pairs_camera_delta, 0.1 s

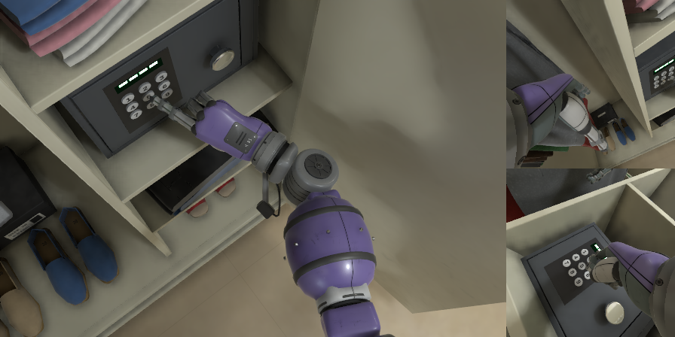R -99 -96 848, -55 -50 67, -65 -25 -72, 0, tips 33 78 95, 28 107 124, 5 40 64, -10 37 59. L -309 39 570, 0 29 96, 61 76 -23, 96, tips 15 12 123, 21 -106 124, 4 -106 125, -13 -107 122. Camera 1620, 0 -29 -96

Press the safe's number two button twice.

R: position x=-9 y=-11 z=+3 rotation rx=-0.1 ry=+0.1 rz=+0.0 thumb thumb_x=+1 thumb_y=+0 thumb_z=+0 index index_x=+1 index_y=+5 index_z=-3 middle middle_x=+0 middle_y=+0 middle_z=+0 ring ring_x=+0 ring_y=+0 ring_z=+0 | L: position x=+0 y=+0 z=+0
